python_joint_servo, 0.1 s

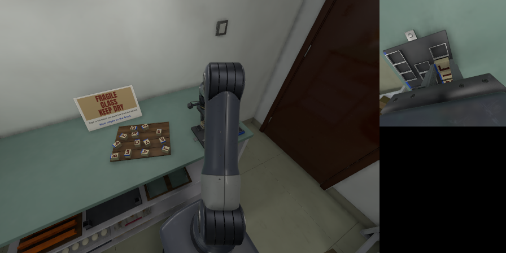R joints 27 47 74 0 59 64, 527 -233 901, 0 0 -100, 100 -1 0, 34. Torso joints 496. Base. Head -26 47. Camera 13 117 1522, 61 -31 -73, -45 -90 0
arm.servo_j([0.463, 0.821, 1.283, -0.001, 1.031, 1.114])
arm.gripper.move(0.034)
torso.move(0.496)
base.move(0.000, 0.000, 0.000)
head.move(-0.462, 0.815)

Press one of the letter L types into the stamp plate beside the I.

arm.servo_j([0.463, 0.836, 1.291, -0.001, 1.007, 1.114])
arm.gripper.move(0.024)
head.move(-0.459, 0.815)
